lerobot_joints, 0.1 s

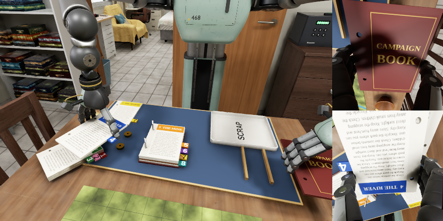R joints 105 49 -122 97 -69 7 -107, 537 -331 112, 0 -1 -100, -44 -90 1, 126, tips 0 -76 145, 23 68 146, 0 68 146, -23 68 146. L joints 103 36 -123 78 -66 17 41, 615 293 120, 0 -4 -100, 4 100 -4, 126, tips 0 78 143, 23 -72 146, 0 -72 146, -23 -72 146. Torso joints 718. Base. Camera 1013 -24 506, -83 -15 -54, -17 99 -1
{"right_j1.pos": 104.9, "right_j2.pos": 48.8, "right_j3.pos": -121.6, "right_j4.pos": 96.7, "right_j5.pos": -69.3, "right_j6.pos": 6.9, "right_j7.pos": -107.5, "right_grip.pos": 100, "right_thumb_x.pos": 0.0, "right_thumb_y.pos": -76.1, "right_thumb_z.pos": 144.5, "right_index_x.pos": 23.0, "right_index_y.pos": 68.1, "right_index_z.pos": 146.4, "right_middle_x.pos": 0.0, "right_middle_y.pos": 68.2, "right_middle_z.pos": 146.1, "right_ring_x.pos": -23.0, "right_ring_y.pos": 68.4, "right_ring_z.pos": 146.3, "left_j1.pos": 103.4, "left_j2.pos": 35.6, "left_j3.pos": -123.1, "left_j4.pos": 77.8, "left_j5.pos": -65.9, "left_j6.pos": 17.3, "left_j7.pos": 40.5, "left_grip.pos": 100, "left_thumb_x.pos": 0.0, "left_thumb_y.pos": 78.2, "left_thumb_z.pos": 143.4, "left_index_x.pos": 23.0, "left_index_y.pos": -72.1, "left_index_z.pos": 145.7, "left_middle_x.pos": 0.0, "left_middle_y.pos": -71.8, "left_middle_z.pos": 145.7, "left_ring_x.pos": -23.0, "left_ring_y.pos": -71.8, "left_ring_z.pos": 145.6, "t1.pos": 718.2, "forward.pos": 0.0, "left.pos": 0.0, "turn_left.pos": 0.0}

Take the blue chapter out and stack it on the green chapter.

{"right_j1.pos": 102.3, "right_j2.pos": 49.9, "right_j3.pos": -122.7, "right_j4.pos": 86.9, "right_j5.pos": -67.8, "right_j6.pos": 8.6, "right_j7.pos": -111.5, "right_grip.pos": 89, "right_thumb_x.pos": 0.0, "right_thumb_y.pos": -59.7, "right_thumb_z.pos": 150.1, "right_index_x.pos": 23.0, "right_index_y.pos": 59.8, "right_index_z.pos": 148.3, "right_middle_x.pos": 0.0, "right_middle_y.pos": 59.9, "right_middle_z.pos": 148.0, "right_ring_x.pos": -23.0, "right_ring_y.pos": 60.2, "right_ring_z.pos": 148.4, "left_j1.pos": 103.4, "left_j2.pos": 35.6, "left_j3.pos": -123.1, "left_j4.pos": 77.7, "left_j5.pos": -65.9, "left_j6.pos": 17.3, "left_j7.pos": 40.5, "left_grip.pos": 93, "left_thumb_x.pos": 0.0, "left_thumb_y.pos": 58.2, "left_thumb_z.pos": 150.0, "left_index_x.pos": 23.0, "left_index_y.pos": -63.0, "left_index_z.pos": 148.0, "left_middle_x.pos": 0.0, "left_middle_y.pos": -60.6, "left_middle_z.pos": 148.8, "left_ring_x.pos": -23.0, "left_ring_y.pos": -60.8, "left_ring_z.pos": 149.6, "t1.pos": 718.4, "forward.pos": -0.1, "left.pos": 0.1, "turn_left.pos": 0.0}
